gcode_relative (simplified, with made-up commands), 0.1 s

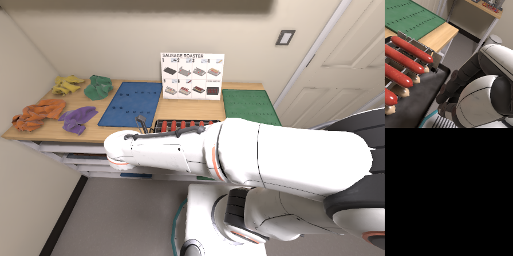R 273 201 995, 25 -3 -97, 17 -98 7, 0, tips 21 58 176, 33 73 178, 9 72 178, -14 58 86, -30 57 78. Base. Head 3 53. Camera 14 161 1535, 60 3 -80, 5 -100 0

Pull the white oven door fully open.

G91 G1 X0.0 Y0.0 Z0.0 A0.0 B0.0 C0.0 S0.6
M100 (base) -1.0 0.5 -0.2
